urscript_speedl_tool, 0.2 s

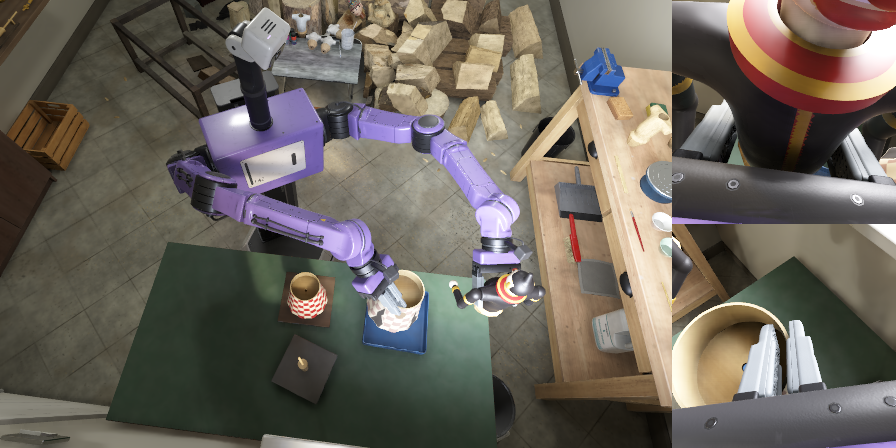R 162 828 199, 56 65 -52, -61 -10 -79, 12. L 403 848 219, 4 53 -85, -100 0 -5, 72. Base. Camera 1277, 2 90 44, 100 -3 0

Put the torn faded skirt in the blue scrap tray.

speedl(in_tool([-0.101, -0.139, 0.166, 0.17, 0.04, -0.13]), a=5) # right
rq_move(255) # right
speedl(in_tool([0.000, 0.000, 0.000, 0.00, 0.00, 0.00]), a=5) # left
rq_move(87) # left
set_base([0.000, 0.000, 0.00])
